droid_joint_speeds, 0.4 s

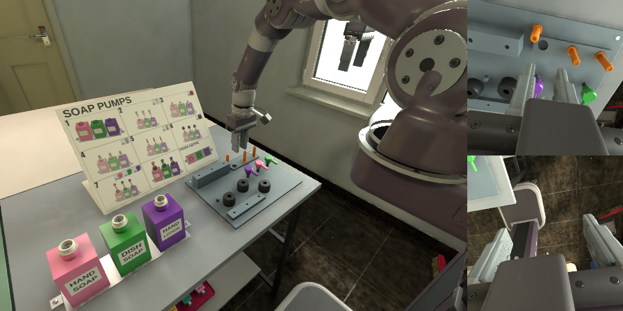R joints 17 3 17 119 0 40 -16, 349 -276 362, 0 0 -100, 0 -100 0, 94. L joints -19 63 25 58 -1 35 20, 518 32 93, 0 2 -100, -1 -100 -2, 27. Torso joints 860. Base. Camera 35 536 519, 59 -59 -55, -68 -73 5

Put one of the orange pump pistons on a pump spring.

[0.00, 0.00, 0.00, 0.00, 0.00, 0.00, 0.00, 0.00, -0.16, 0.34, -0.20, -0.34, 0.00, 0.20, 0.17, 0.71, 0.000, 0.000, 0.000, 0.000]
